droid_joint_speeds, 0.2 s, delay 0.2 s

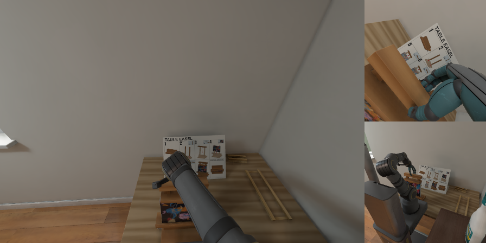R joints 5 -30 35 129 -7 54 27, 319 134 309, -13 -20 -97, 99 2 -14, 41, tips 13 11 105, 18 65 106, 3 65 105. Torso joints 528. Base. Camera 28 154 781, 84 -5 -53, -5 -100 0

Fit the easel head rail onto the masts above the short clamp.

[-0.02, 0.01, -0.15, -0.56, 0.01, 0.55, -0.20, 0.22, 0.000, -0.052, 0.000, 0.000, 0.046, 0.001, 0.000, 0.055, 0.000, 0.000, 0.000, 0.000, 0.00]
